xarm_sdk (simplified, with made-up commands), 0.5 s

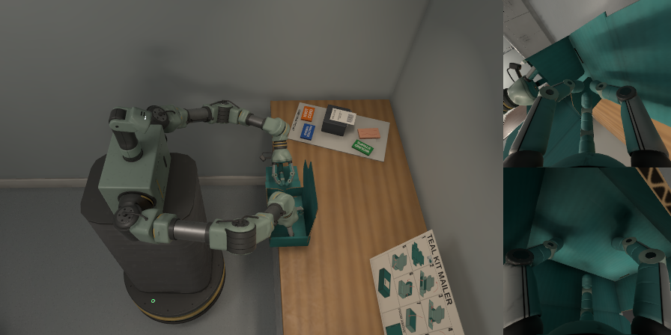R 587 -52 875, 21 17 -96, -14 98 14, 81, tips 0 -48 147, 42 25 147, -42 24 147. L 565 128 894, 10 -78 -61, -8 61 -79, 12, tips 0 14 147, 12 -7 146, -12 -7 146. Base. Camera 438 -803 2356, -1 57 -82, 100 1 0
right.set_servo_cartesian([587.0, -52.3, 875.0, 171.7, 13.6, -173.6])
right.set_gripper_position(486)
right.move_thumb(0.0, -48.4, 146.9)
right.move_index(42.3, 24.7, 146.8)
right.move_middle(-42.1, 24.0, 146.6)
left.set_servo_cartesian([564.9, 128.3, 894.4, -127.8, 0.1, -172.6])
left.set_gripper_position(70)
left.move_thumb(0.0, 13.8, 146.8)
left.move_index(11.7, -7.2, 146.2)
left.move_middle(-12.0, -7.2, 146.4)
base.move(0.0, 0.0, 0.0)

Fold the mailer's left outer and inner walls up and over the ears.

right.set_servo_cartesian([585.9, -53.2, 866.3, 171.7, 13.7, -173.4])
right.set_gripper_position(522)
right.move_thumb(0.0, -50.8, 147.5)
right.move_index(48.4, 24.3, 147.6)
right.move_middle(-42.2, 24.7, 146.0)
left.set_servo_cartesian([493.1, 162.7, 903.7, -123.3, 0.1, -147.8])
left.set_gripper_position(72)
left.move_thumb(0.0, 14.3, 146.8)
left.move_index(11.9, -7.4, 146.3)
left.move_middle(-12.8, -7.4, 147.0)
base.move(-0.2, 0.2, 0.0)
